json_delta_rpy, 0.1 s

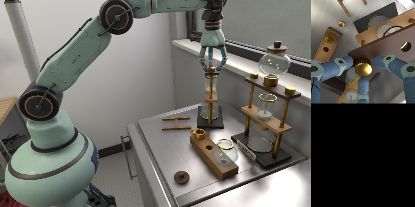R 638 -31 301, 0 0 -100, 100 8 0, 36, tips 0 -26 147, 22 13 147, -23 13 147. Base. Camera 197 -715 589, 23 85 -48, 94 -32 -11

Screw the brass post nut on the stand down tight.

{"arm": {"position": {"x": -0.6, "y": 0.2, "z": 0.2}, "rotation": {"roll": 0.0, "pitch": -0.2, "yaw": 12.2}, "grip": 0.26}}
